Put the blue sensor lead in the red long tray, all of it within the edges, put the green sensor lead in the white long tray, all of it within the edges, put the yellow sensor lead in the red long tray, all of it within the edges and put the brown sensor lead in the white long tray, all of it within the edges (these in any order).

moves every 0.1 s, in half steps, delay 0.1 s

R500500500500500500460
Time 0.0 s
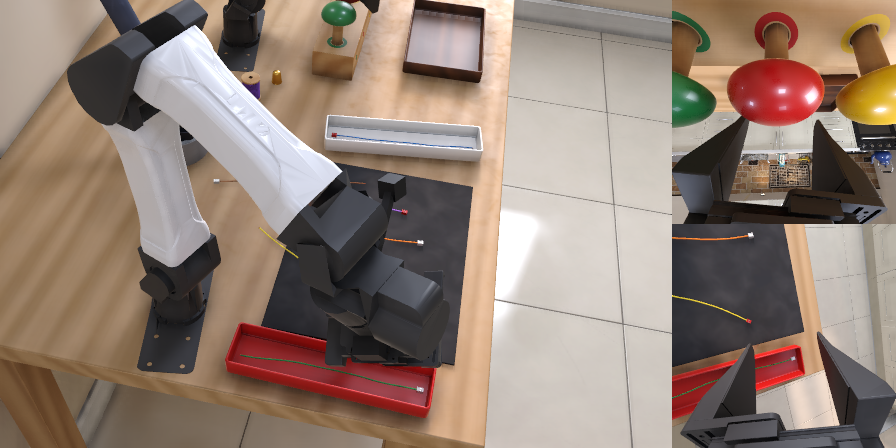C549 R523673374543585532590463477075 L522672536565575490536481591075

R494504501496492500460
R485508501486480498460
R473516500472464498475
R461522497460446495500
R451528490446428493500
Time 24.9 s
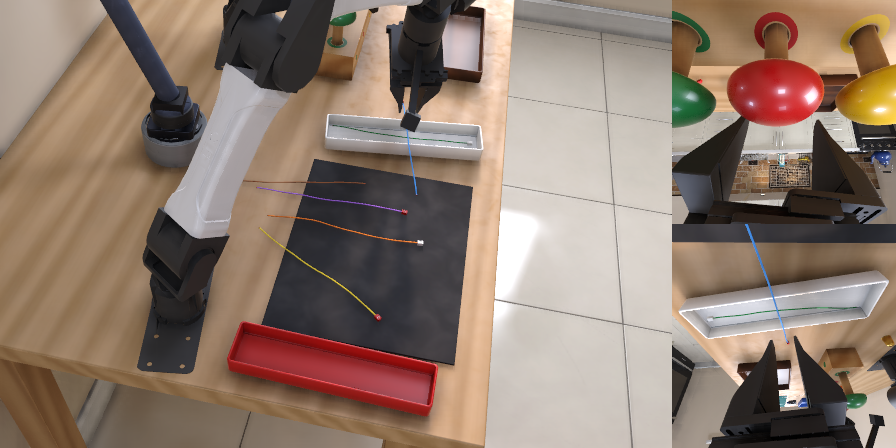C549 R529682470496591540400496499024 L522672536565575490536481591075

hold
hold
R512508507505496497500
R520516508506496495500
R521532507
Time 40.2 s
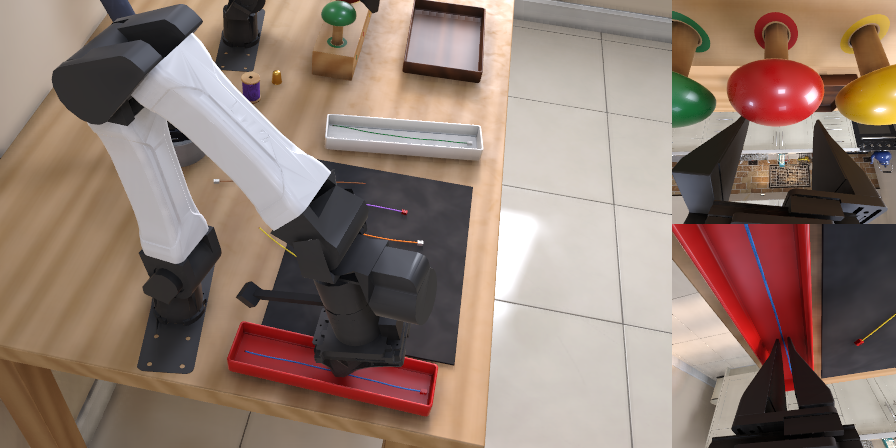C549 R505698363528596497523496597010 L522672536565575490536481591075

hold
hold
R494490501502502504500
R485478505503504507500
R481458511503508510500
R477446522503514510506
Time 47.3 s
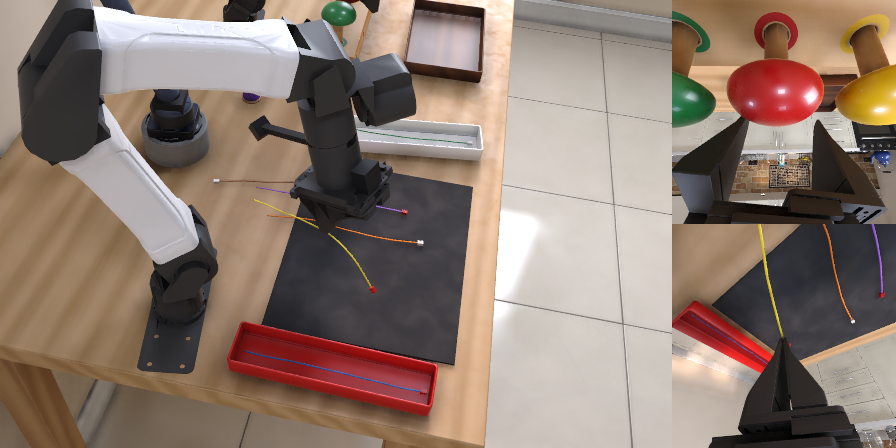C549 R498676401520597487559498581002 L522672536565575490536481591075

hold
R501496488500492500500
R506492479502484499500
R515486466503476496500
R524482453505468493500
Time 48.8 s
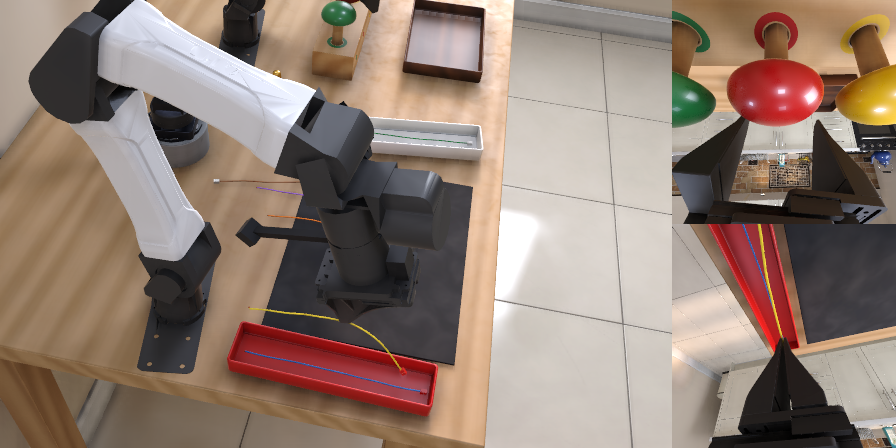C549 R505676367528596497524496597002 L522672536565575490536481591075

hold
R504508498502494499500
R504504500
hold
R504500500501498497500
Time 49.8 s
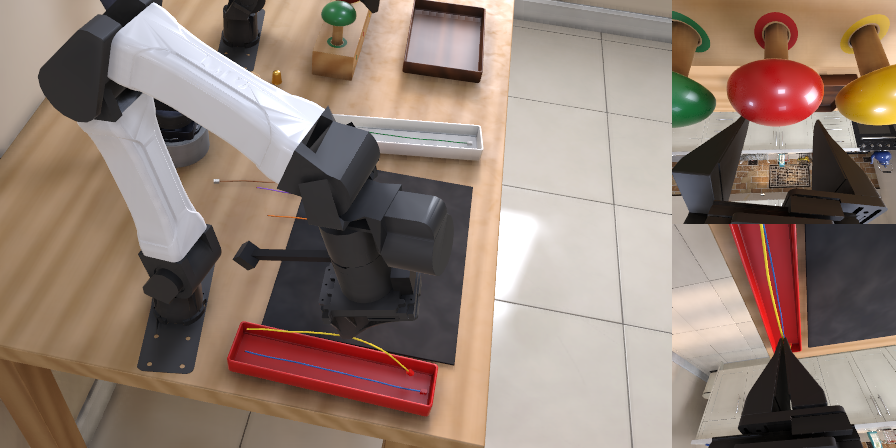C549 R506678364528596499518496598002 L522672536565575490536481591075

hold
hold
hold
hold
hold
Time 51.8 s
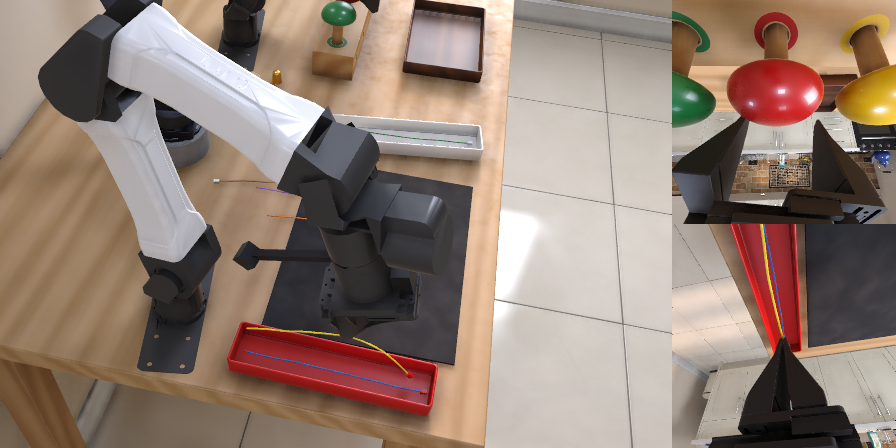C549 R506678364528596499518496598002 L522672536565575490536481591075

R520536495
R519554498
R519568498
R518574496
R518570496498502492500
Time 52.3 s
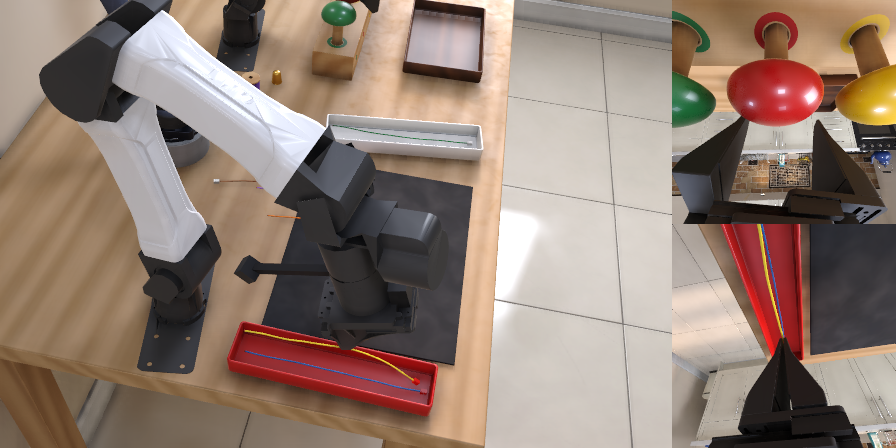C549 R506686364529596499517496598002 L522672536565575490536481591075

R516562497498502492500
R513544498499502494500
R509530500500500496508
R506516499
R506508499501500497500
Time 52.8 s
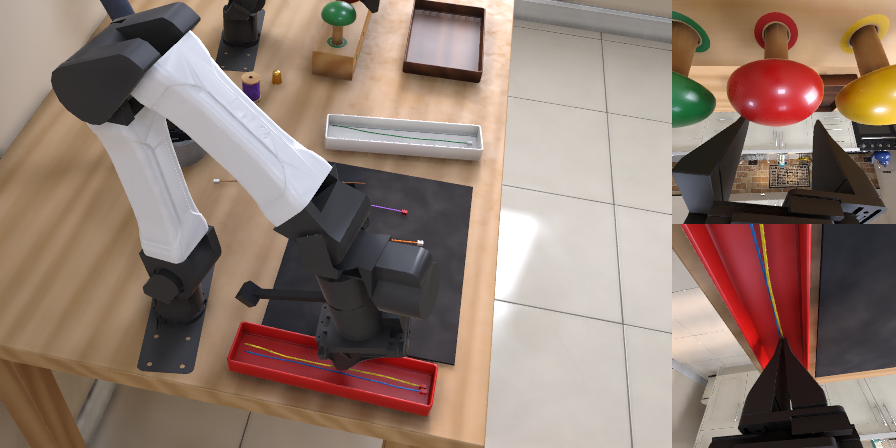C549 R505697365528596499517496598008 L522672536565575490536481591075

hold
hold
R505500502
hold
hold
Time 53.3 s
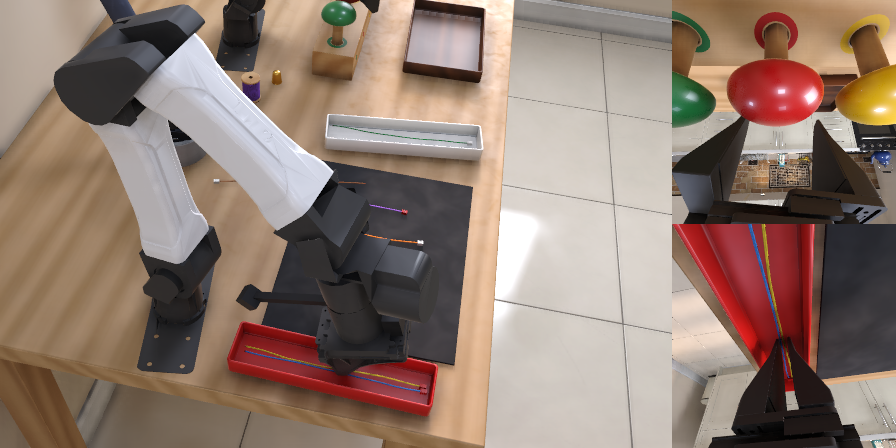C549 R505698364528596499518496598010 L522672536565575490536481591075

R495490504504500503500
R487478506505502506500
R484460512504502509500
R477444522504502509506
R470434543503504510500
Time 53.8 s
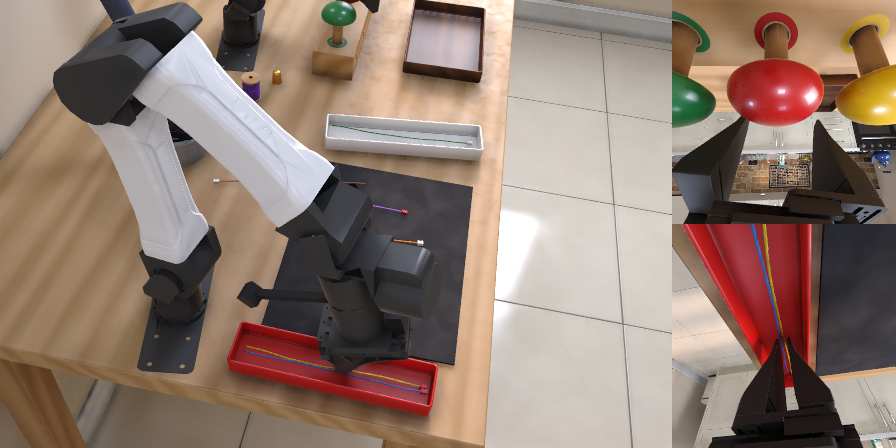C549 R506695364528596499518496598010 L522672536565575490536481591075

R463432565
R454442593501502511500
R446456613499502512500
R444474627498500510500
R446486631497502508500
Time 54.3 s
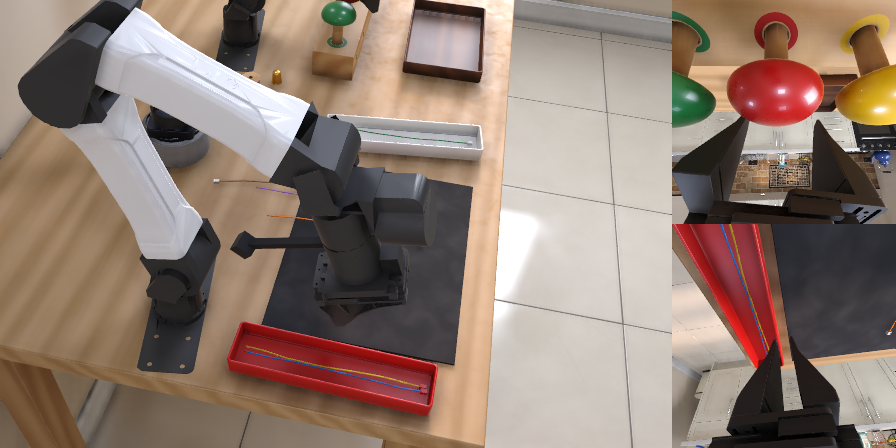C549 R503683376529596500513496599016 L522672536565575490536481591075

R448496632496506506500
R454500634495508504500
R459500635496510502500
R464500637496512500500
R471500641499512498500
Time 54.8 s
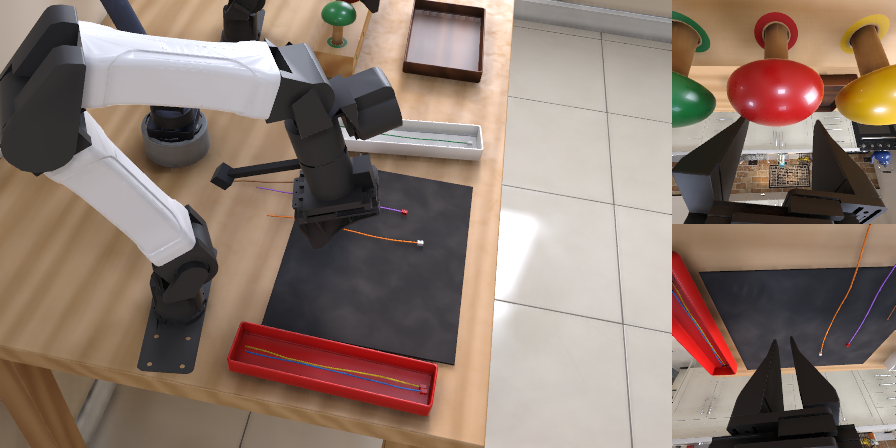C549 R495682404526596503502497600016 L522672536565575490536481591075

R474502644502512495500
R478508646505510493500
R482516646507508492500
R487526629507506492500
R491534605505504493500
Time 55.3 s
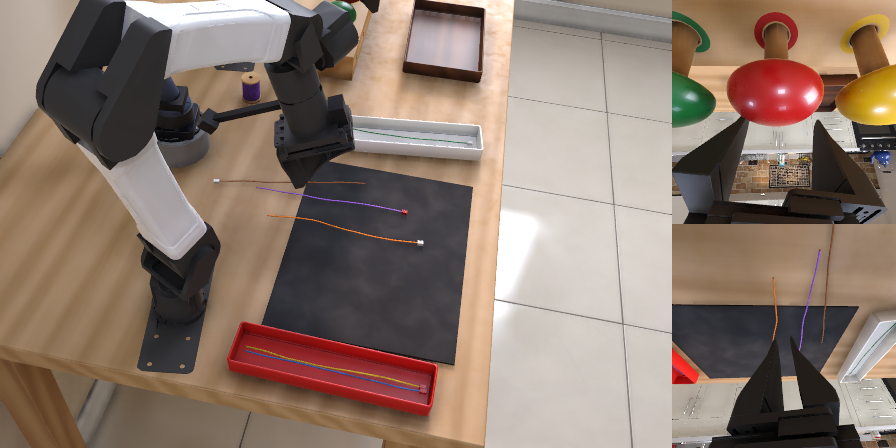C549 R488682428525597503498497600016 L522672536565575490536481591075

R492536566503502496500
R494530534501502497500
R500520513
hold
hold
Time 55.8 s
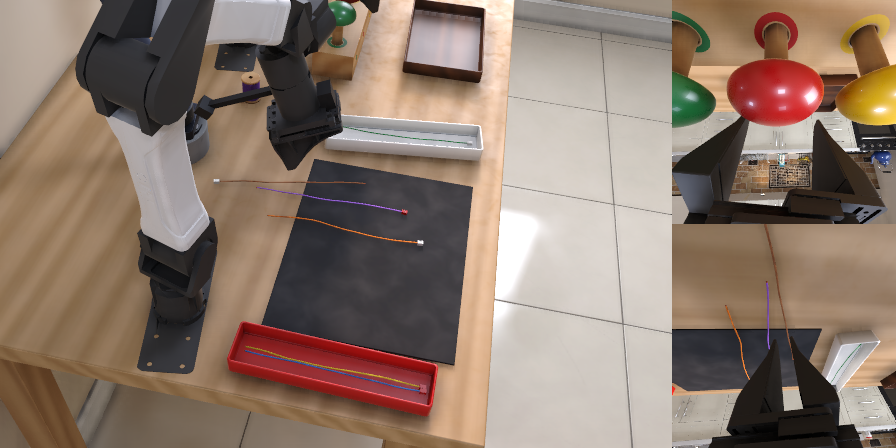C549 R485689443526596504496497600016 L522672536565575490536481591075

hold
R509508509503504496500
R511518513505504496500
R511532514
R510544515505504496500
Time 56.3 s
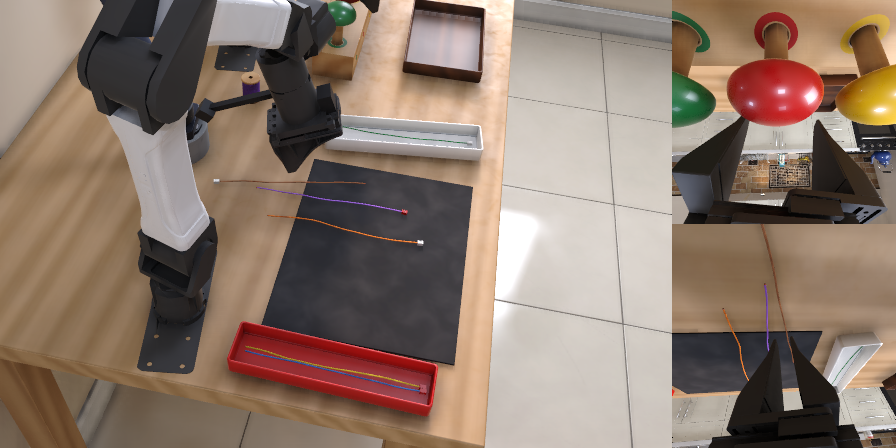C549 R485691444526596504497496600016 L522672536565575490536481591075

R509546514
R507542510503502496500
R505530506503502496500
R504520505501502497500
R504512503
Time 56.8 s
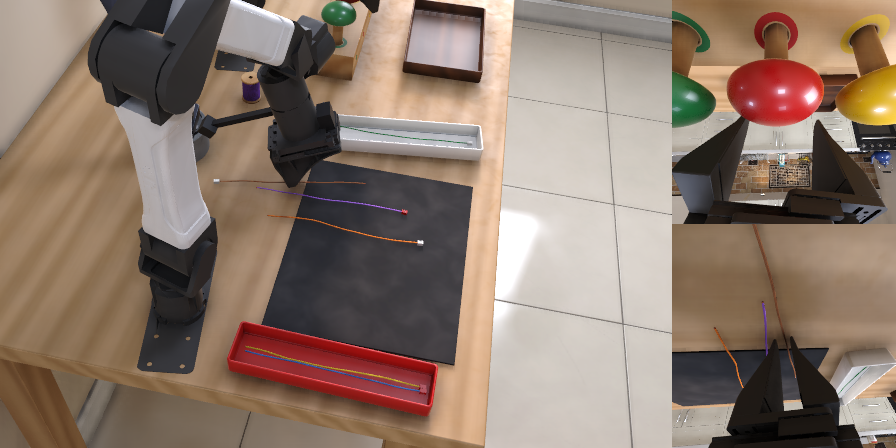C549 R485698444526596504498497600016 L522672536565575490536481591075

hold
hold
R505506502501502497490
hold
hold
hold
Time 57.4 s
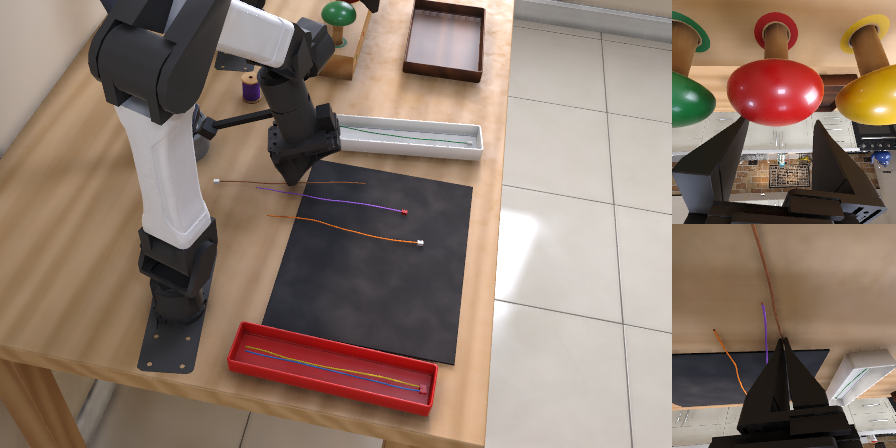C549 R485699444526596504498497600003 L522672536565575490536481591075

R500498500499502498500
R495486489495502503500
R492470484493500503500
R490450480
R490434478493500503500
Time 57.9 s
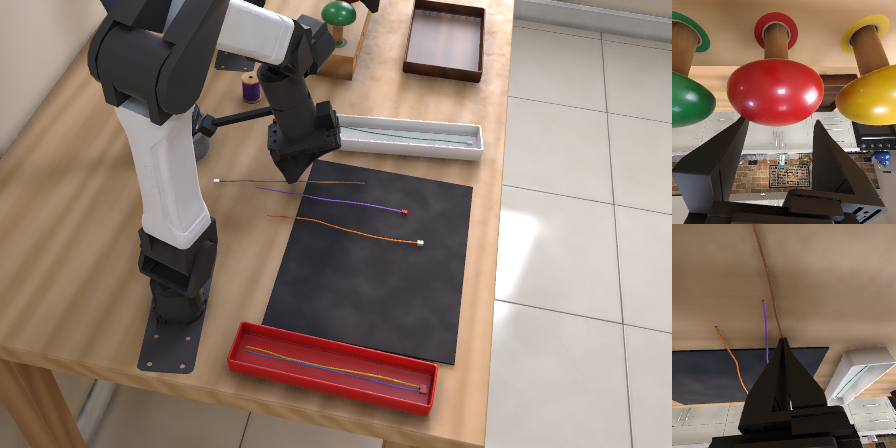C549 R485696444526596503498497600002 L522672536565575490536481591075

R490420478
R490414478
R490416480
R491430482493500503500
R494446487495500503500
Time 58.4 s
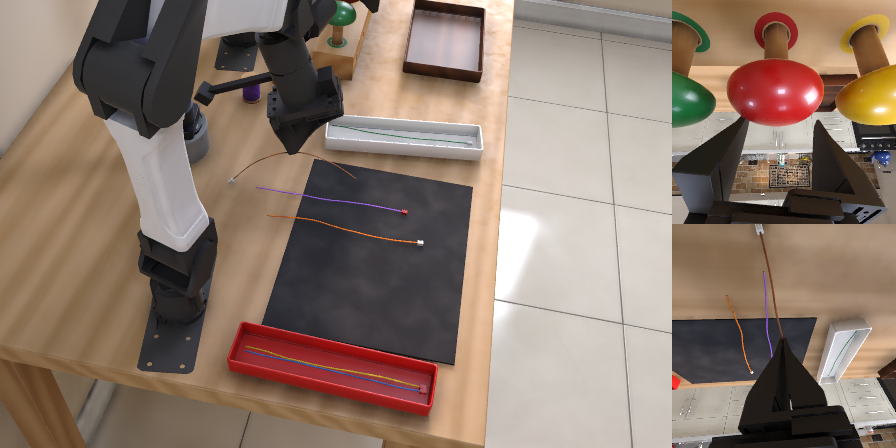C549 R485681444527596504498496600002 L522672536565575490536481591075

R495464489496500502500
hold
hold
hold
hold
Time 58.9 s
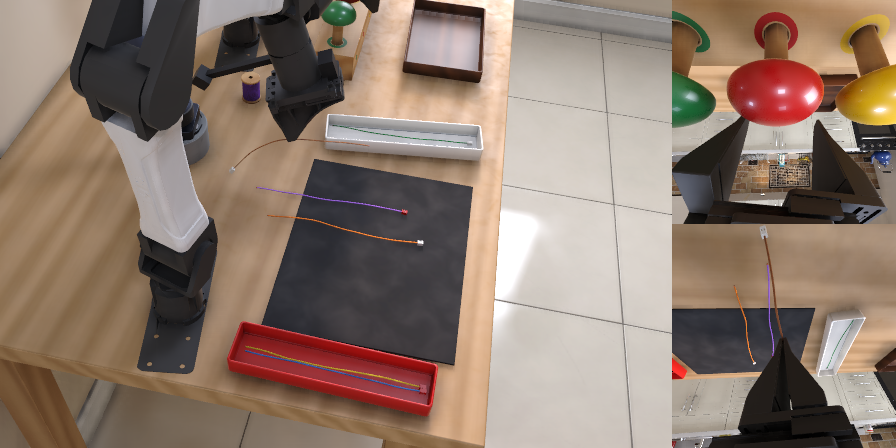C549 R485676443526596504498497600002 L522672536565575490536481591075

hold
hold
hold
hold
hold
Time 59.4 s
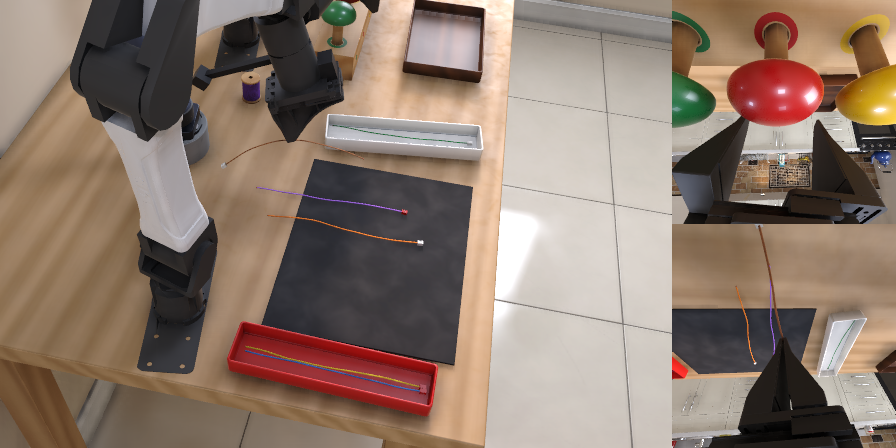C549 R485676443526596503498497600002 L522672536565575490536481591075

hold
hold
hold
hold
hold
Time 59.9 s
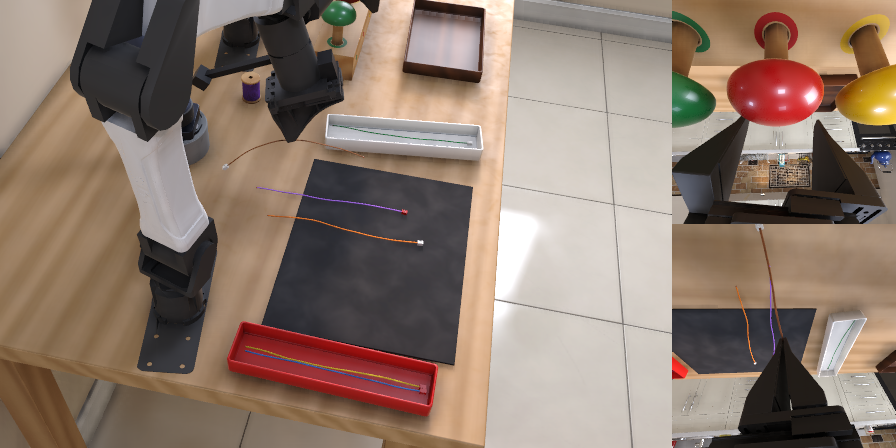C549 R485676443526596503498497600002 L522672536565575490536481591075

hold
hold
hold
hold
R508494498497498499500
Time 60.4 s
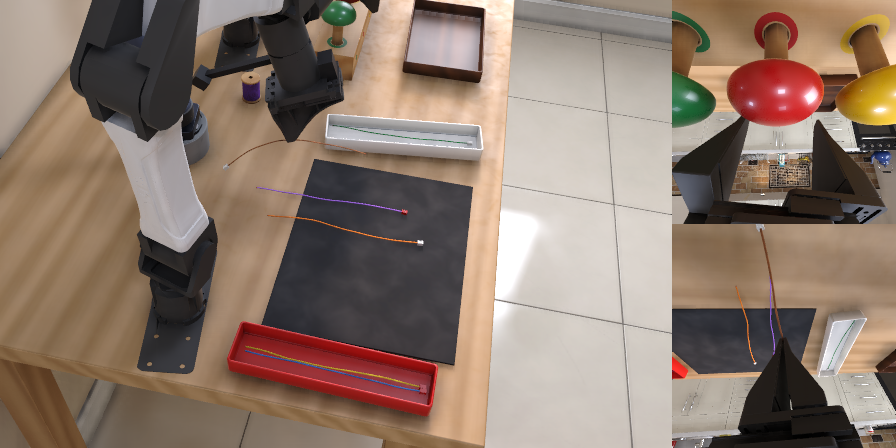C549 R485676443526596503498497600002 L522672536565575490536481591075

R517492498496498500500
R535488508
R553484517495498498500
R573480531496500497500
R590480543497500495500
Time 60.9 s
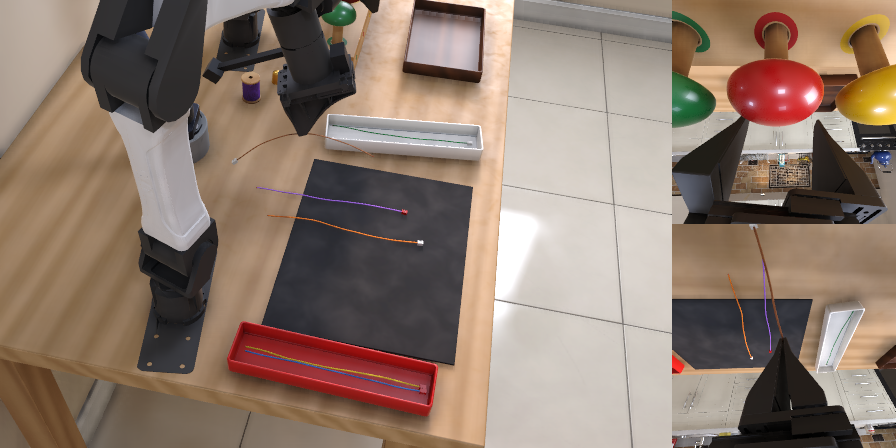C549 R490674445527596502499498600002 L522672536565575490536481591075

R603484552497502495500
R613488559497502493500
R617498563497504493500
R616508561497504493500
R608518554497504495500
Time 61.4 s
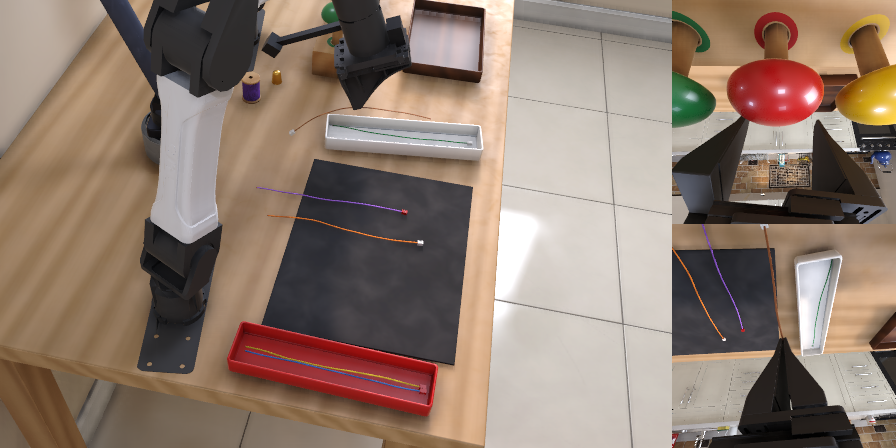C549 R511671457530595502503497600002 L522672536565575490536481591075

R596524547497502495500
R579526539497502495500
R564524531499500494500
R544522523500500496500
R529518515
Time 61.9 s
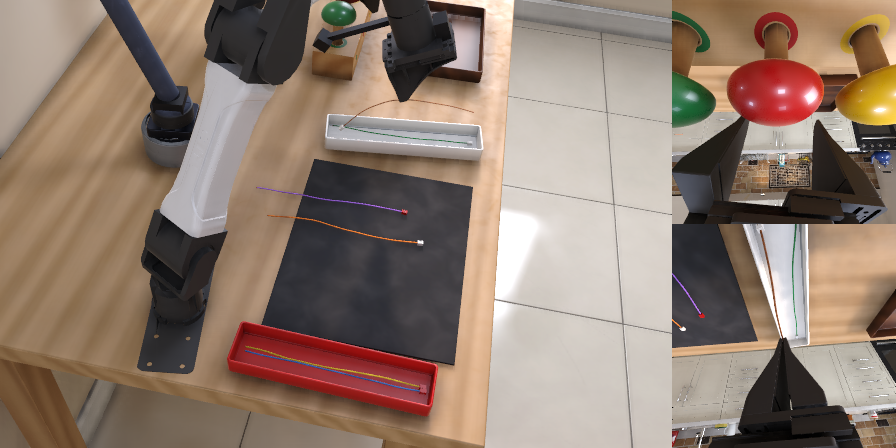C549 R528675467533594502505496600002 L522672536565575490536481591075

hold
hold
hold
hold
hold
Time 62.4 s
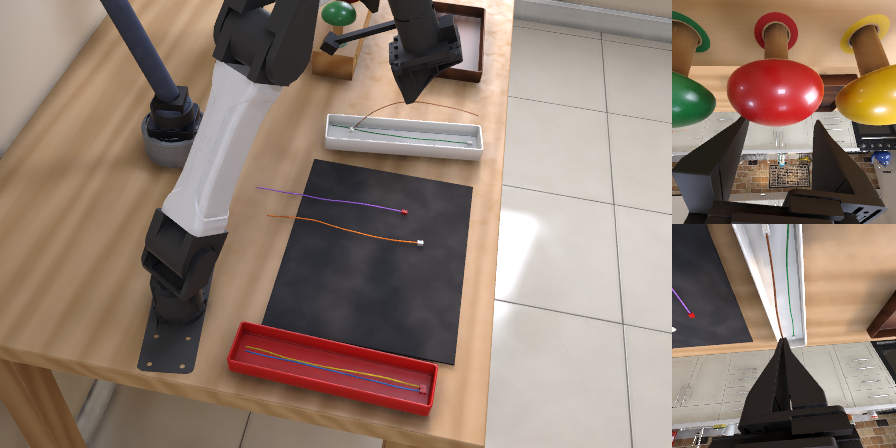C549 R530677468534594502505496600002 L522672536565575490536481591075

hold
hold
hold
hold
hold
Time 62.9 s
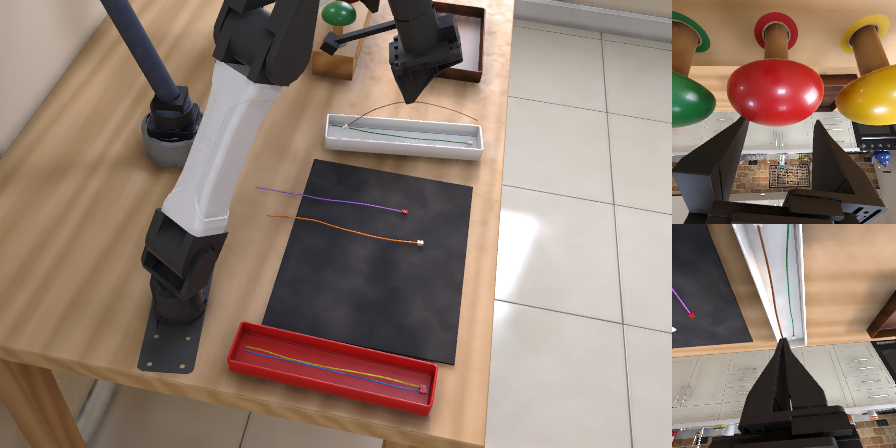C549 R530677468534594502505496600002 L522672536565575490536481591075

hold
hold
hold
hold
hold
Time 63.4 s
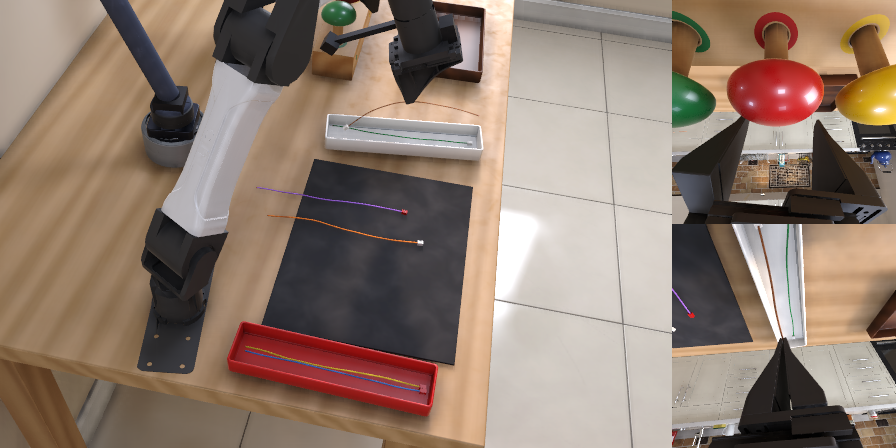C549 R530677468534594502505496600002 L522672536565575490536481591075

hold
hold
hold
hold
hold
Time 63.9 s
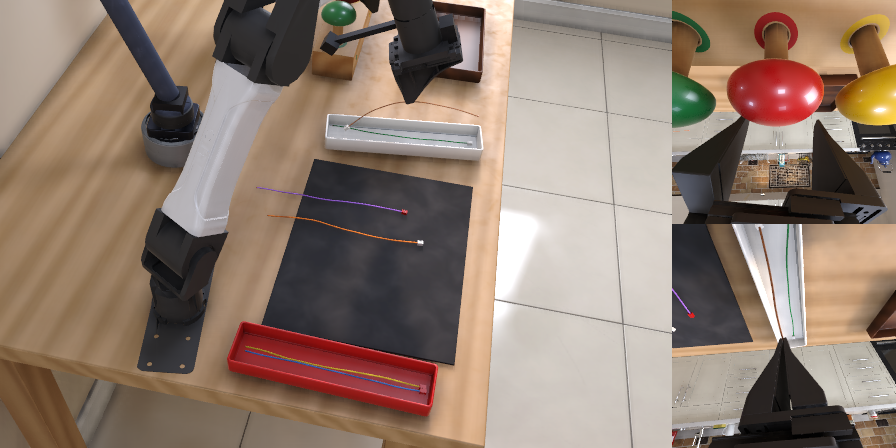C549 R530677468534594502505496600002 L522672536565575490536481591075

hold
hold
hold
hold
R510508506503500496500
R512516512504502494500
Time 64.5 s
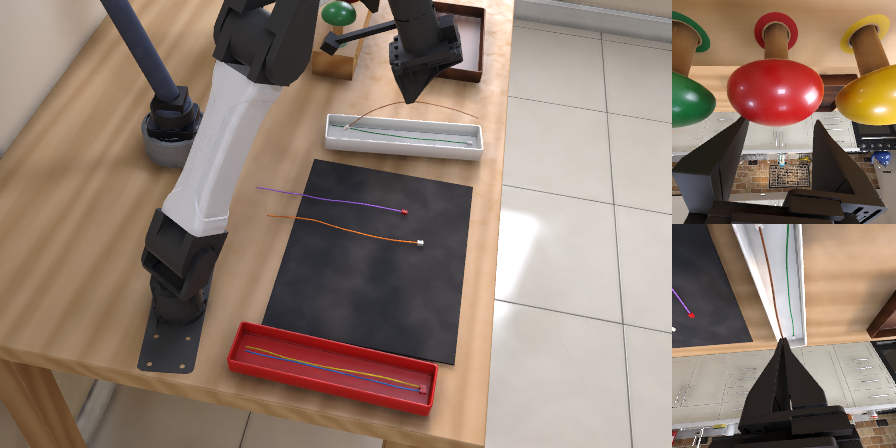C549 R530677468534594502505496600002 L522672536565575490536481591075

R512532516505502493500
R513544518
R513556518505502493500
R512564516
R511568513
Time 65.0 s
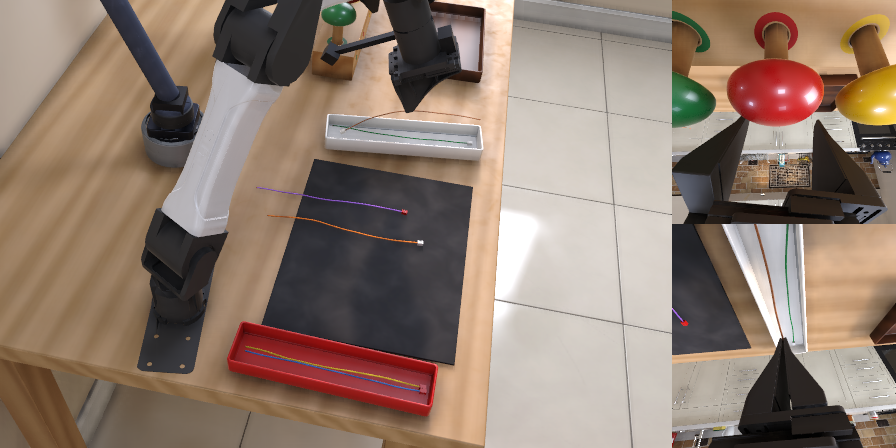C549 R530683469534594503505495600002 L522672536565575490536481591075

R510568511505500496500
R509558509503500496500
R508550507
R505536506501500497500
R504526503499500498511
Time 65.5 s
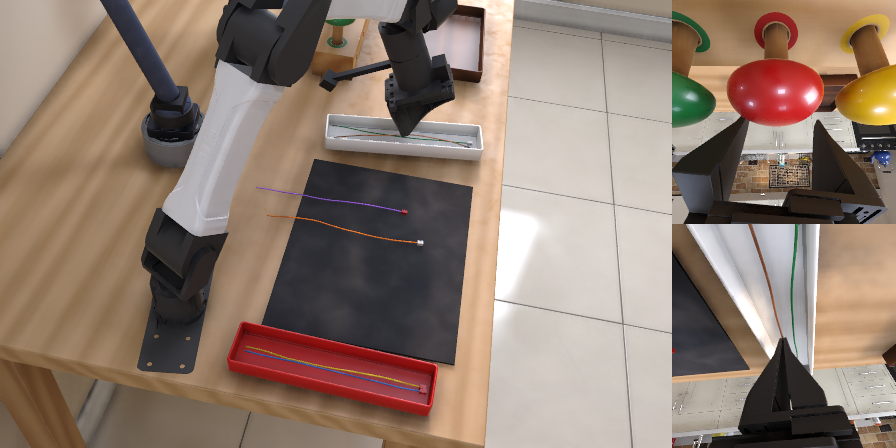C549 R530695469534594502505496600002 L522672536565575490536481591075

hold
hold
hold
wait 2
R498494492496502502500
R494480483495502503500
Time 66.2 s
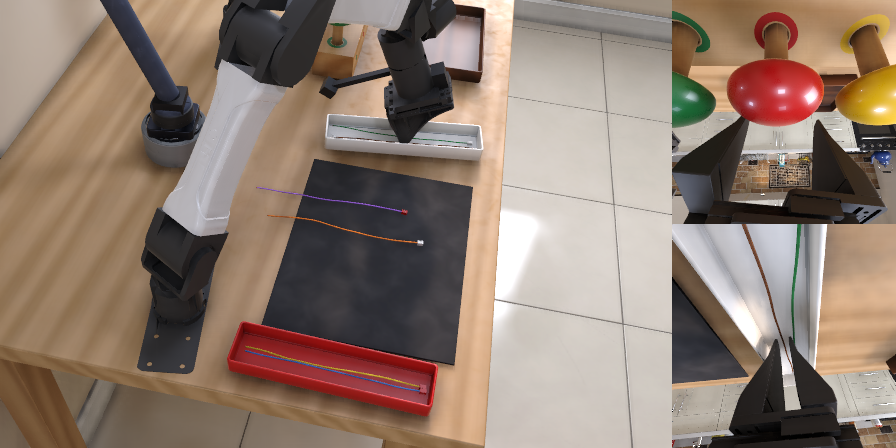C549 R530697469534594502505496600013 L522672536565575490536481591075

R487458477493502503500
R480438472493500503517
R470422461
R458416445
R437414426
